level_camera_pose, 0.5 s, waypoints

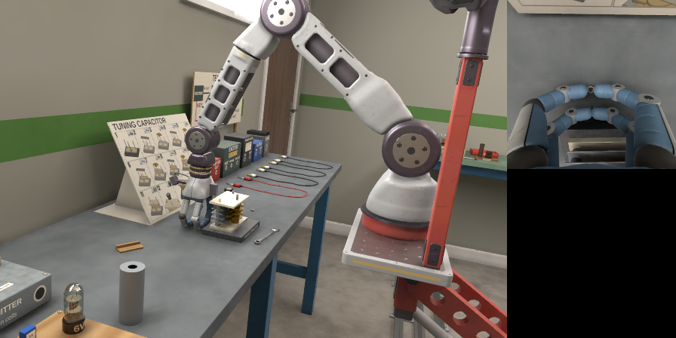R -119 445 1157, -1 100 0, 32 0 95, 8, tips 18 -12 131, 18 11 130, -18 7 131, -18 -7 131. Base. Camera 442, 2 22 97, 100 -9 0
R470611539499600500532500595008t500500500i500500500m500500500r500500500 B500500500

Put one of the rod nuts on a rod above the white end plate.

R470609539499600500532500595000t500503499i500495498m500498498r500502498
